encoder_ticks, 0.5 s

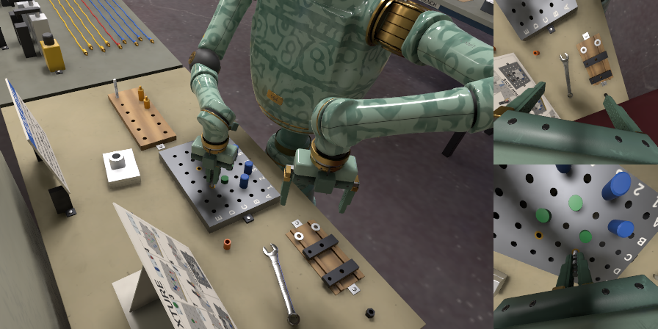R joints 38 0 -59 81 74 -124 73, 389 26 923, 0 0 -100, -49 87 0, 8. L joints 114 66 -124 116 -114 89 -118, 387 333 1106, -1 1 -100, -65 76 1, 110. Torso joints 471. Base. Camera 871 563 1681, -54 -47 -69, -72 68 10
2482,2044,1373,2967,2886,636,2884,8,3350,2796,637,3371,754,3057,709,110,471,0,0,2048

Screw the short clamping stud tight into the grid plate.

2401,1994,1483,2981,2792,566,3558,0,3350,2796,637,3373,753,3058,711,110,471,0,0,2048
